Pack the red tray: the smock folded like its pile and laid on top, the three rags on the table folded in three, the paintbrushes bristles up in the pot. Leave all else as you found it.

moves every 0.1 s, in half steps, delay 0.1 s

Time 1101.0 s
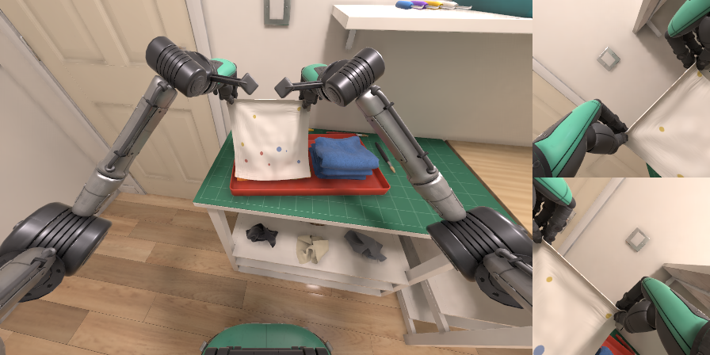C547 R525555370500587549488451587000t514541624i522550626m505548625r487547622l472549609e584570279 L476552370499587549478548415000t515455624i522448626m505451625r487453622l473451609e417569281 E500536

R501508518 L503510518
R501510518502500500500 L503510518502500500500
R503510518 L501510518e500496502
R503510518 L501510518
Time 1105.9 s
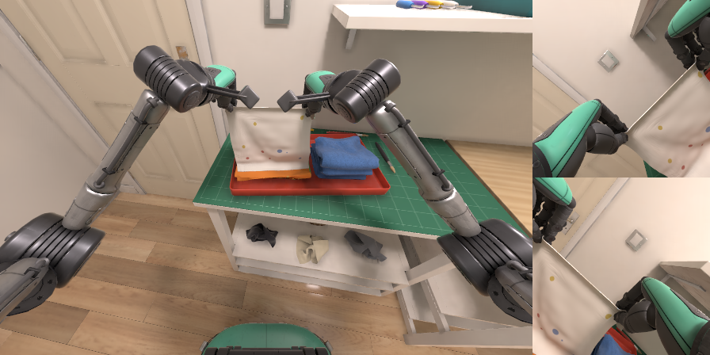C547 R526553358500587549488451586000t514541624i522550626m505548625r487547622l472549609e588572276 L477550358500587549477548415000t515455624i522448626m505451625r487453622l473451609e414572277 E500536

R505476478 L505476480498500500500
R505478476 L505478476496500500500
R505482474498500500500 L507484474
R507484474 L507484474
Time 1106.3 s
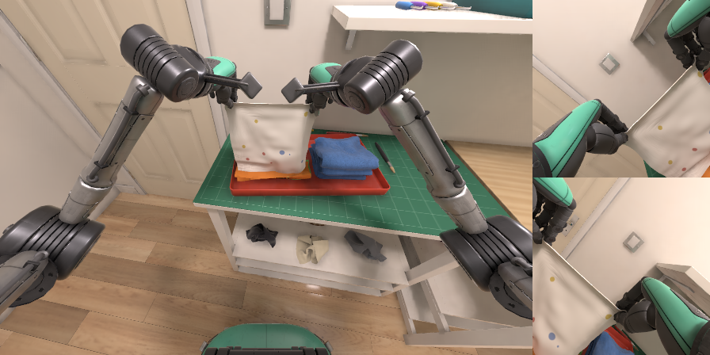C547 R527550354500588548488452587000t514541624i522550626m505548625r487547622l472549609e589571276 L478547354500588548477546414000t515455624i522448626m505451625r487453622l473451609e415570279 E500536

R507488474 L507486474
R507492472498500500500 L507488472498500500500
R506494470 L506494470
R506498470 L506498470
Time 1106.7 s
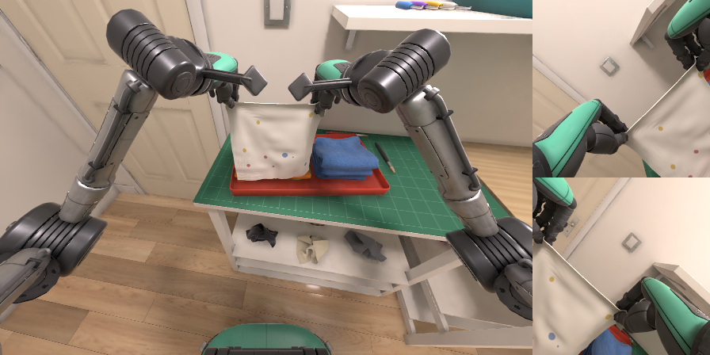C547 R529547348500588547488453588000t514541624i522550626m505548625r487547622l472549609e590571275 L480544348500588547477546414000t515455624i522448626m505451625r487453622l473451609e416569280 E500536

R506502470e517500487 L506502470
R506504470 L506504470
R507508472 L507508472
R505510476 L505512476
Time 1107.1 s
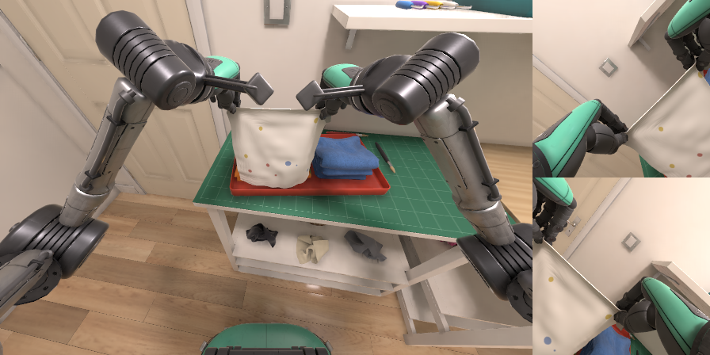C547 R531548341500588547488453588000t514541624i522550626m505548625r487547622l472549609e594571272 L482545341500588547477546414000t515455624i522448626m505451625r487453622l473451609e416570279 E500536

R505518482 L505518482
R505522486 L503522488
L504514492
R500504498 L502506496
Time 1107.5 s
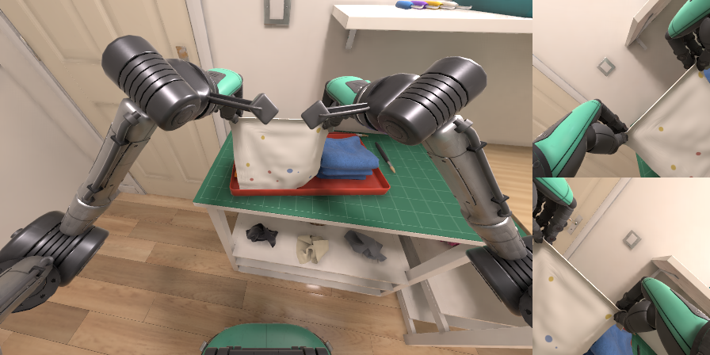C547 R532552338500588547488453588000t514541624i522550626m505548625r487547622l472549609e597573268 L483549338500588547477546414000t515455624i522448626m505451625r487453622l473451609e415573277 E500536

R500500500
hold
hold
hold
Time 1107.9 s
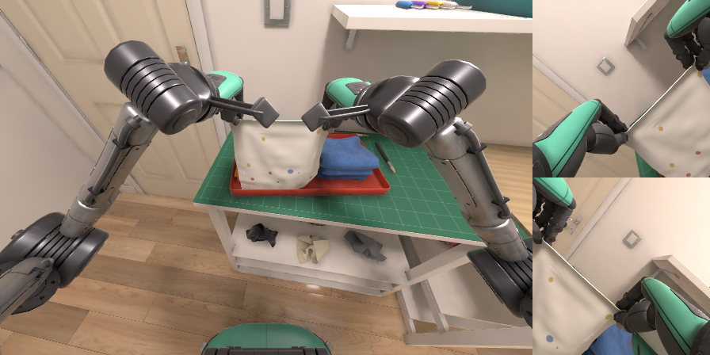C547 R532552338500588547488453588000t514541624i522550626m505548625r487547622l472549609e597573268 L483549338500588547477546414000t515455624i522448626m505451625r487453622l473451609e415573277 E500536

hold
hold
hold
hold
